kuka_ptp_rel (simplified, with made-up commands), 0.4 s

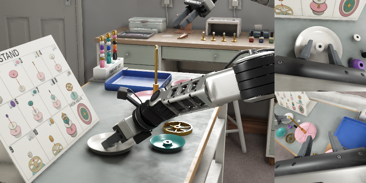R joints 111 78 -93 108 -78 55 -3, 505 -296 270, 64 42 -64, 55 -83 0, 46. L joints 87 42 -113 87 -138 25 60, 629 177 20, 71 -28 -64, -37 -93 0, 42. Torso joints 343. Base. Camera 352 1195 484, 19 -94 -30, -98 -20 0

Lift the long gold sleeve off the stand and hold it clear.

R: PTP_REL {A1 0.17, A2 -0.13, A3 0.12, A4 -0.19, A5 0.14, A6 0.28, A7 0.00}
L: PTP_REL {A1 5.94, A2 2.66, A3 -0.92, A4 10.79, A5 1.58, A6 4.55, A7 0.03}
L: GRIP(39.1)
SET_torso({t1 -2.0})
